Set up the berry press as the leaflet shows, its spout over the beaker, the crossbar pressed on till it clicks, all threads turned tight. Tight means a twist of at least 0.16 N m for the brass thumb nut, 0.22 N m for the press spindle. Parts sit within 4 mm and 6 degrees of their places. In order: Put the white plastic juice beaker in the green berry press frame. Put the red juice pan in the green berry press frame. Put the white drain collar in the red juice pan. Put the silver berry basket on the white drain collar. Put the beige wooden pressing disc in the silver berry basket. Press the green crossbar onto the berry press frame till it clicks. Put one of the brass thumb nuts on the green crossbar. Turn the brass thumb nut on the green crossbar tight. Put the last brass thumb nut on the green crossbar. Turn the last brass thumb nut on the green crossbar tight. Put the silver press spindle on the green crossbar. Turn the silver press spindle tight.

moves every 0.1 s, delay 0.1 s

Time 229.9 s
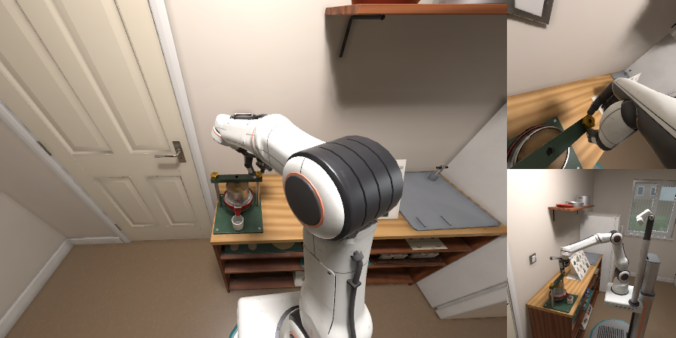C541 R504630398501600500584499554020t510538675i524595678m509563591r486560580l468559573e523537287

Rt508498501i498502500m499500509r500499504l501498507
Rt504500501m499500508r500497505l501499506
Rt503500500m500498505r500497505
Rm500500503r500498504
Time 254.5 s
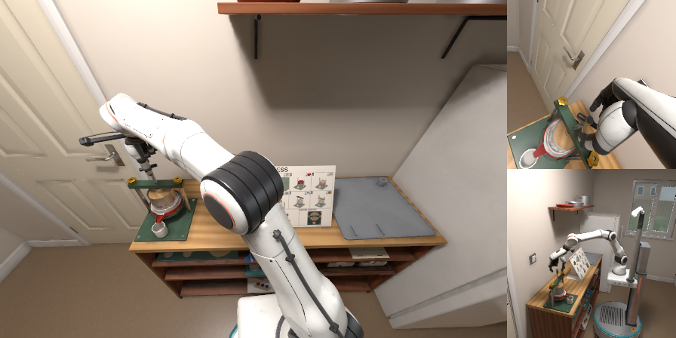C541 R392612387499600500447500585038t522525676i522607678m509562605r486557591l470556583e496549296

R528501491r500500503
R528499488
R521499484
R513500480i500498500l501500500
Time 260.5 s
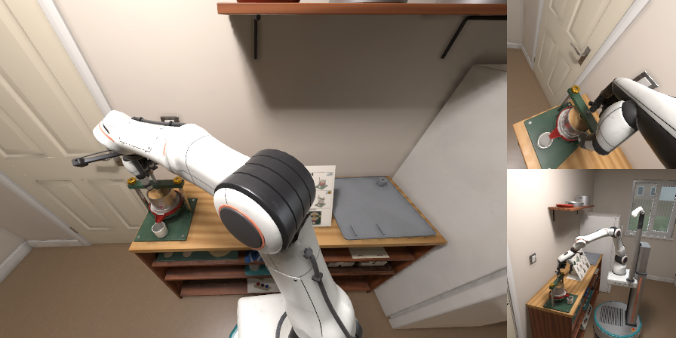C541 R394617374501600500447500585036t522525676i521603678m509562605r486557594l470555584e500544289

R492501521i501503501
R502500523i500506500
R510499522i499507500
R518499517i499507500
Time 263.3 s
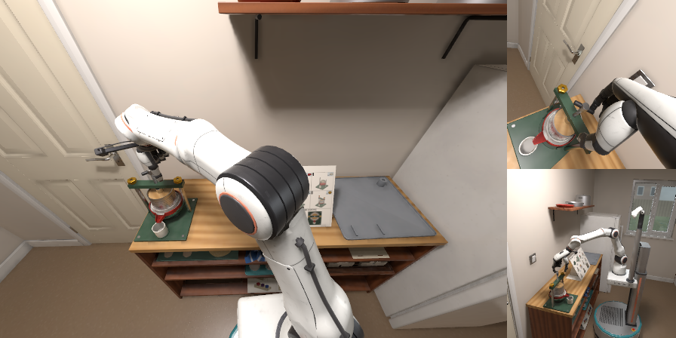C541 R402617384500600501447499585040t522525676i521611678m509562605r486557594l470555584e503544291

R497499498i501480497
R488498499i501479497
R485486498i501481497
R488471496t499499500i501487498
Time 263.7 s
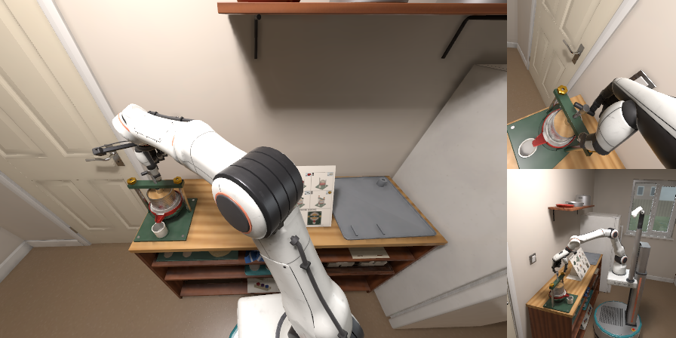C541 R397616385501600501448500585034t522525676i521598677m509562605r486557594l470555584e499547293

R495465484t499494500i500501500
R499469469t500488500i500519502
R501477457t500484500i499530502
R503484453t500485500i499527501
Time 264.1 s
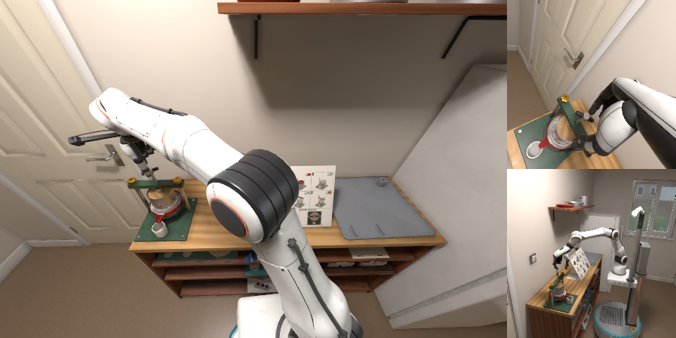C541 R395604376500600501448499585046t521517676i522606678m509562605r486557594l470555584e502543287

R503489454i500516500
R502491459
R502494467
R502495476i500501500
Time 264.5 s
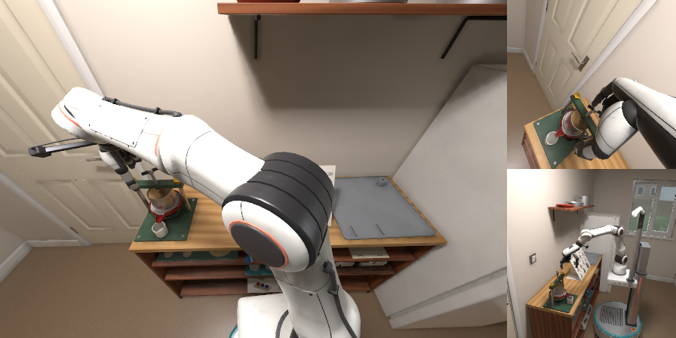C541 R396599356500600502448498585069t521504676i521627678m509562605r486557594l470555584e508539279

R501497487
hold
hold
hold
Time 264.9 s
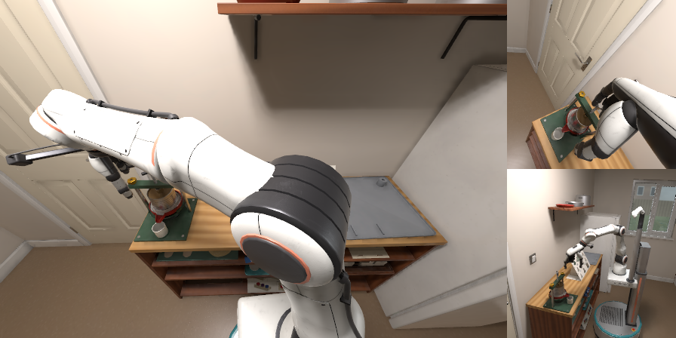C541 R396599353500600501448499585069t521504676i521628678m509562605r486557594l470555584e509538278

hold
hold
hold
hold
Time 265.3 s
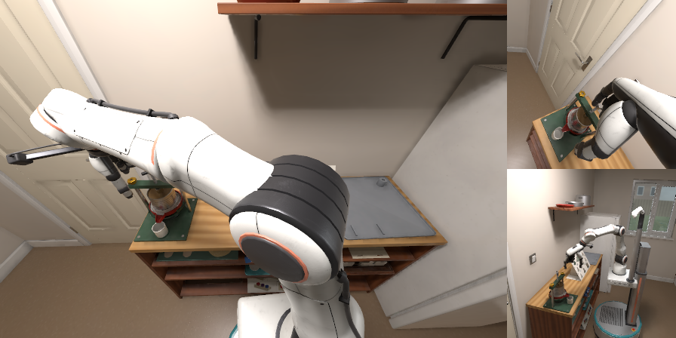C541 R396599353501600501448500585069t521504676i521628678m509562605r486557594l470555584e509538278

hold
hold
hold
hold
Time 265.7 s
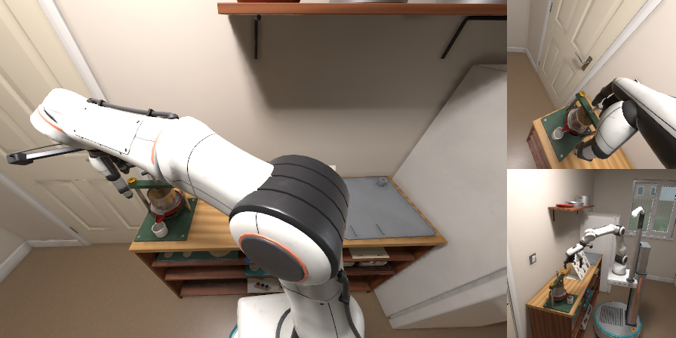C541 R396599353501600501448500585069t521504676i521628678m509562605r486557594l470555584e509538278

done
